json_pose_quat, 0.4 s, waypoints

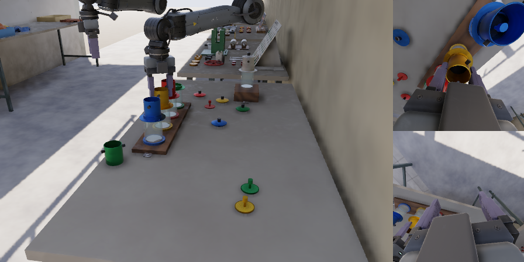R 464 6 241, 0 0 -100, 0 -100 0, 94. L 282 290 142, 1 0 -100, 100 -2 1, 52. Base. Camera 544 1311 469, -33 -85 -41, -93 36 0
{"right": {"position": [0.464, 0.006, 0.241], "rotation": [0.000, -1.000, 0.000, 0.000], "gripper": 0.094}, "left": {"position": [0.282, 0.290, 0.142], "rotation": [0.001, 0.716, 0.698, 0.003], "gripper": 0.052}, "base": [0.000, 0.000, 0.000]}

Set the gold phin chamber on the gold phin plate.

{"left": {"position": [0.282, 0.291, 0.142], "rotation": [0.002, 0.716, 0.698, 0.000], "gripper": 0.068}}
